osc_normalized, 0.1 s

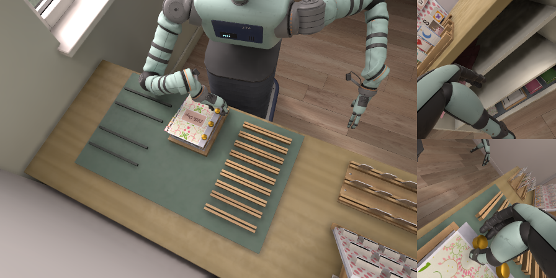R 405 -18 854, 0 1 -100, 8 100 1, 28, tips 12 19 105, 18 60 105, 3 59 105. L 247 505 720, -1 0 -100, -100 0 1, 81, tips 13 10 103, 18 -89 104, 3 -90 105. Base. Camera 886 182 1832, -34 -19 -92, -26 96 -10

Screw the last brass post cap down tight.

[0.002, -0.002, -0.001, -0.005, -0.004, 0.147, 0.31, 0.000, 0.000, 0.000, 0.000, 0.000, 0.000, 0.000, 0.000, 0.000, 0.000, 0.000, 0.000, 0.000, 0.000, 0.000, -1.00, 0.000, 0.000, 0.000, 0.000, 0.000, 0.000, 0.000, 0.000, 0.000, 0.000, 0.000, 0.000]
